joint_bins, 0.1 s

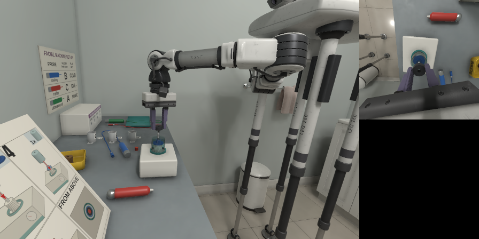R joints -64 103 93 104 78 84 -143, 724 102 172, 0 0 -100, 97 25 0, 30. Torso joints 663. Base. Camera 791 715 367, -22 -94 -26, -98 21 5

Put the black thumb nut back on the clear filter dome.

128 127 129 129 129 127 128 0 128 128 128 128
